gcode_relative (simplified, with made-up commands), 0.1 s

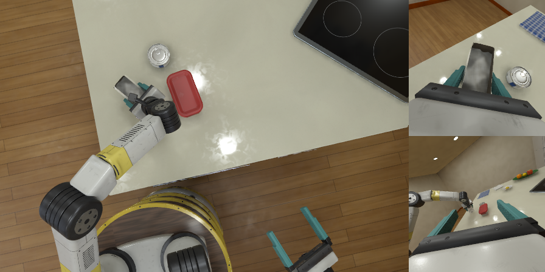R 181 -461 1233, 94 33 -7, 30 -92 -25, 110. L 683 -86 1010, 54 42 -73, 61 -79 0, 65. Camera 382 -270 2081, 9 -2 -100, -22 -98 0

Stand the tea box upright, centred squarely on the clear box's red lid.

T2 G91 G1 X0.0 Y-5.7 Z7.6 A0.1 B0.1 C-1.5 S62.8
